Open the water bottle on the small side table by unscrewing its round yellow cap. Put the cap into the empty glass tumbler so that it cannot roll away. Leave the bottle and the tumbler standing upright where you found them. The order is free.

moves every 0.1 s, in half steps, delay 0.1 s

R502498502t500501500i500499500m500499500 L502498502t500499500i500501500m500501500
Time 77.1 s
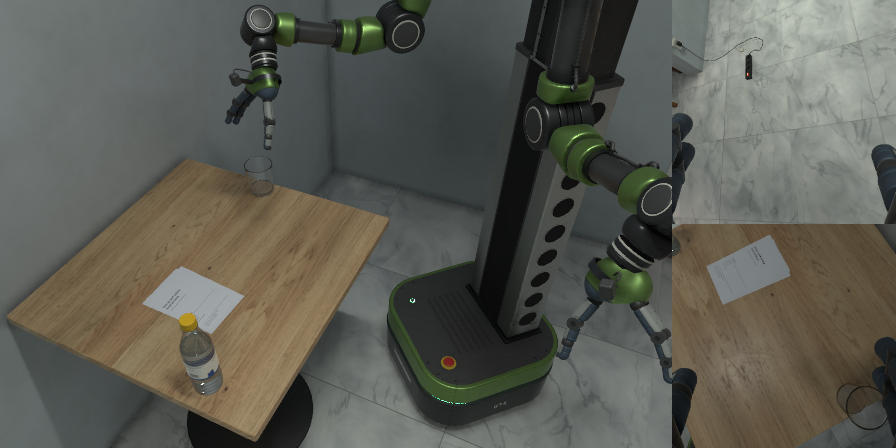C543 R441679527465589470435500576126t500425646i512574647m488574647e532641579 L596679366496576435424540552126t500575645i512426647m488426647e599646477

R507486488498504498500t500509500i500491500m500491500 L477492511498502504500t500491500i500509500m500509500
R516466463494510494500t500512500i500488500m500488500 L439482523495506510500t500488500i500512500m500512500
R523448441492516492500t500511500i500489500m500489500 L404472537491510519500t500489500i500511500m500511500
R528436428489518491500t500510499i500490499m500490499 L382466545489510523500t500489500i500511500m500511500
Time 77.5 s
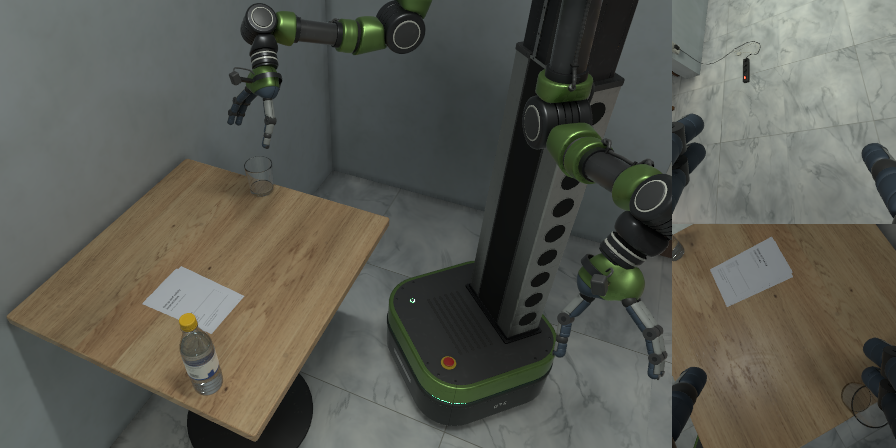C543 R442677524466589470437502578112t500435646i512564647m488564647e532641579 L591678368493575434424539553113t500566646i512436647m488436647e599646479

R530432424489520491500t500511500i500489500m500489500 L374464547489512525500t500496501i500503501m500503501
R530430422489520491500t500511500i500489500m500489500 L373464549489512525500t500482501i500514501m500514501
R532430422487520489500t500512500i500488500m500488500 L373464549489512525500t500497500i500504500m500504500
R532430420487520489500t500511500i500489500m500489500 L373464549489512525500t500499499i500502499m500502499
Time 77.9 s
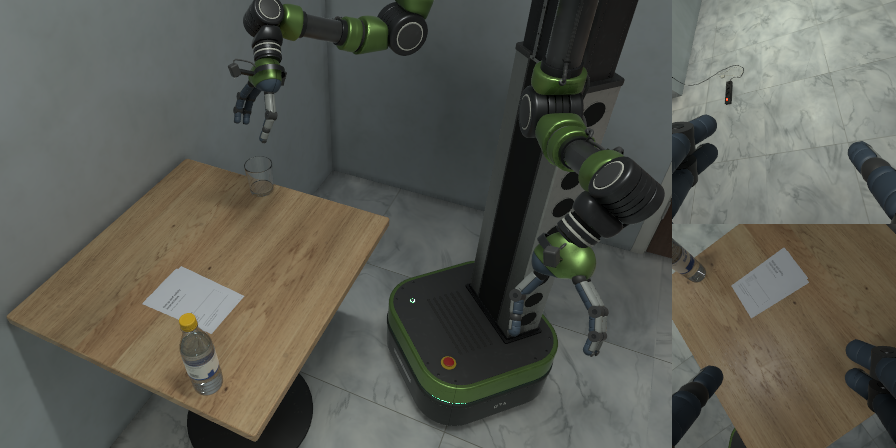C543 R447665511468589469447510584084t500449646i512550647m488550647e533641575 L568672376479569431423532555086t500551647i512448648m488448648e599646489

R532432420487520489500t500511500i500489500m500489500 L372464547487514525500t500495499i500504499m500504499
R530432422489520489500t500511500i500488500m500488500 L372462547487514525500t500502499i500499499m500499499
R530432422487520491500t500512500i500488500m500488500 L372464547487514525500
R530430422487520491500t500505499i500496499m500496499 L373464549489512525500
